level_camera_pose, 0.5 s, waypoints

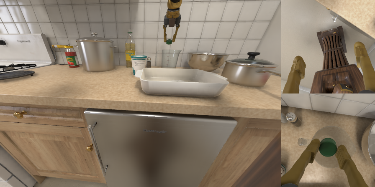R 187 -48 702, 12 88 47, 97 -1 -23, 35. L -197 -120 187, 0 100 0, 76 0 64, 100. Head -40 26. Camera 160, 0 45 90, 100 -1 0
R547488425512588547597499477035 L451470297500600500576500564100 E500500

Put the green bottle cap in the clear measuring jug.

R553492431511587549598500479020 E499500
